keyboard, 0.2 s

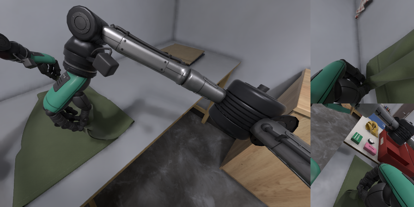R -188 251 174, 2 100 -1, -80 1 -60, 0, tips 14 47 120, 20 56 125, 4 57 125, -13 51 121, -27 53 110. L -486 302 481, -31 94 13, -42 -1 -91, 0, tips 22 -45 123, 21 -61 127, 4 -53 124, -12 -50 122, -27 -52 110. Base. Head 0 27. Camera 380, 0 71 70, 100 0 0

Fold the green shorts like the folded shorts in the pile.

R> a17 f7 s16 q1 L> a2 f3 s1
